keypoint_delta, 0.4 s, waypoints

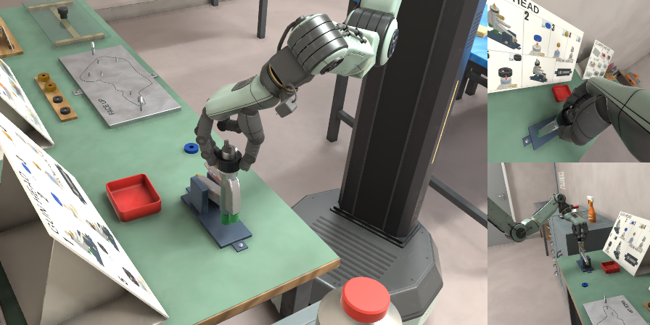R 4 573 785, 0 100 1, -93 0 36, 36, tips 20 28 149, 31 83 150, 8 84 150, -13 48 77. Base. Camera 747, 3 60 80, 100 -5 0

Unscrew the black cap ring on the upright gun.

R500501500487499532513499468t501517495i499489497m500492497r500500495 B500500500
